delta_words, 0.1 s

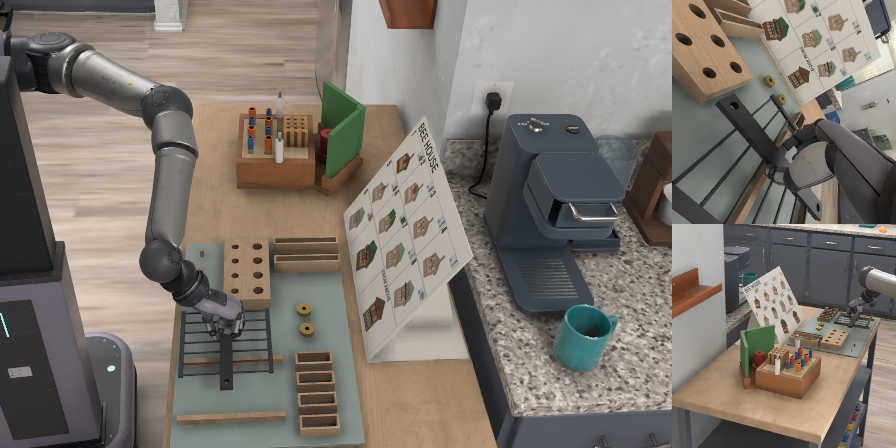R -134 1016 871, 1 99 -13, 100 0 10, 8, tips 13 25 104, 14 55 105, 5 37 56, -8 34 50. Base. Camera 1897, 4 65 76, 100 -6 0

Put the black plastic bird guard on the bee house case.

R right 0 close 8t501512497i501489497m500500499r500500499 B500500500
